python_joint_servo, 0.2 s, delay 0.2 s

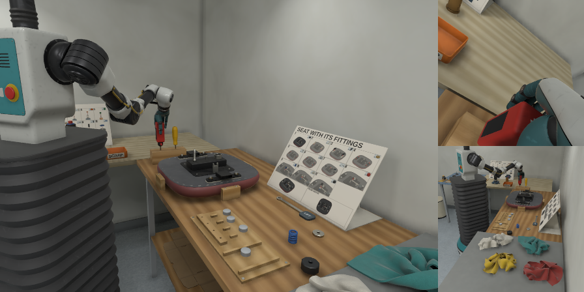R joints 53 -14 54 10 -75 -32, 664 -26 158, 0 0 -100, 75 66 0, 55, tips 15 12 124, 21 82 125, 4 82 125, -13 83 122, -27 84 109. Torso joints 399. Base. Camera -635 -788 473, 92 30 -26, 31 -95 2
arm.servo_j([0.918, -0.251, 0.942, 0.182, -1.310, -0.562])
arm.gripper.move(0.055)
arm.move_thumb(0.015, 0.012, 0.124)
arm.move_index(0.021, 0.082, 0.125)
arm.move_middle(0.004, 0.082, 0.125)
arm.move_ring(-0.013, 0.083, 0.122)
arm.move_little(-0.027, 0.084, 0.109)
torso.move(0.399)
base.move(0.000, 0.000, 0.000)

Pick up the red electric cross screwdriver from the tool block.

arm.gripper.move(0.041)
arm.move_thumb(0.015, 0.019, 0.124)
arm.move_index(0.021, 0.073, 0.125)
arm.move_middle(0.004, 0.074, 0.125)
arm.move_ring(-0.013, 0.075, 0.122)
arm.move_little(-0.027, 0.078, 0.110)
base.move(0.000, 0.000, 0.001)
